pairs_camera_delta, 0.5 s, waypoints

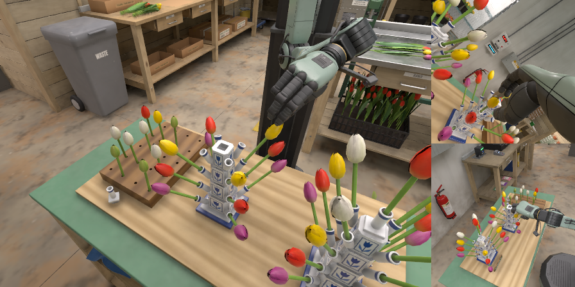R 154 -65 552, -56 71 43, -53 9 -84, 42, tips 19 25 149, 31 86 150, 9 86 150, -13 48 80. Camera 1431, -2 -76 -66

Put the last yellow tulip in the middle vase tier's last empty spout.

position x=-158 y=-39 z=+105 rotation rx=+13.9 ry=-2.0 rz=-18.7 grip=-1 thumb thumb_x=+0 thumb_y=+0 thumb_z=+0 index index_x=+0 index_y=+0 index_z=+0 middle middle_x=+0 middle_y=+0 middle_z=+0 ring ring_x=+0 ring_y=+0 ring_z=+0
